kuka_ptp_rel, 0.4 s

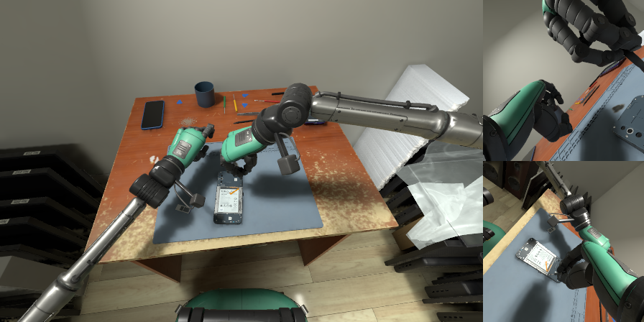R joints 86 40 -90 111 86 -53 -23, 425 3 846, 8 -7 -99, 1 100 -7, 0, tips 13 38 124, 21 48 122, 4 54 123, -9 33 67, -19 34 62. L joints 6 29 -24 111 -5 -8 22, 548 96 825, 73 -26 -63, -52 38 -76, 10, tips 17 -29 107, 18 -65 108, 6 -43 74, -10 -40 66, -21 -40 60. Torso joints 217. Base. Head 0 44. Camera 148 0 1258, 60 0 -80, 0 -100 0

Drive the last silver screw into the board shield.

R: PTP_REL {A1 -0.04, A2 0.11, A3 -0.09, A4 0.30, A5 -0.87, A6 0.19, A7 1.51}
R: GRIP(0.4)
L: GRIP(10.3)
